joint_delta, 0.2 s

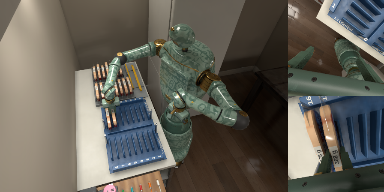R joints 93 18 -96 68 -120 99 -50, 565 -113 103, -1 0 -100, -94 35 1, 22. L joints 112 68 -90 131 146 -120 105, 343 276 245, 0 0 -100, 0 -100 0, 110. Torso joints 370. Base. Camera 863 689 1131, -40 -56 -72, -82 58 0

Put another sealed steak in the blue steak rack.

R482497498494495481507495 L500501500501500500500500 B500500500
